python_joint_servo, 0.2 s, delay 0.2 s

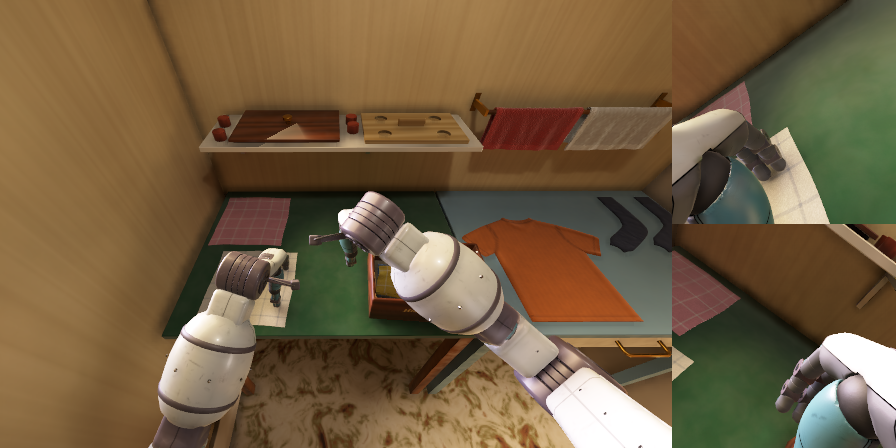R joints 53 27 -45 126 15 -100 50, 608 -36 153, 2 0 -100, 100 5 2, 45, tips 21 25 153, 30 91 154, 6 91 155. L joints 22 13 -12 123 2 -84 17, 593 164 19, 1 1 -100, -100 0 -1, 99, tips 21 2 153, 30 -118 155, 5 -118 155. Torso joints 493. Base. Head 0 46. Camera 188 0 681, 70 0 -72, 0 -100 0
right.servo_j([0.923, 0.469, -0.788, 2.197, 0.264, -1.751, 0.876])
right.gripper.move(0.045)
right.move_thumb(0.021, 0.025, 0.153)
right.move_index(0.030, 0.091, 0.154)
right.move_middle(0.006, 0.091, 0.155)
left.servo_j([0.381, 0.226, -0.217, 2.139, 0.037, -1.463, 0.295])
left.gripper.move(0.099)
left.move_thumb(0.021, 0.002, 0.153)
left.move_index(0.030, -0.118, 0.155)
left.move_middle(0.005, -0.118, 0.155)
torso.move(0.493)
base.move(0.000, 0.000, 0.000)
head.move(-0.002, 0.798)

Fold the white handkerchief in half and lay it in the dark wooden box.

right.servo_j([0.922, 0.474, -0.783, 2.198, 0.269, -1.747, 0.873])
right.move_thumb(0.022, 0.026, 0.153)
left.servo_j([0.383, 0.221, -0.223, 2.134, 0.034, -1.464, 0.297])
left.move_thumb(0.022, 0.001, 0.153)
left.move_middle(0.006, -0.119, 0.155)
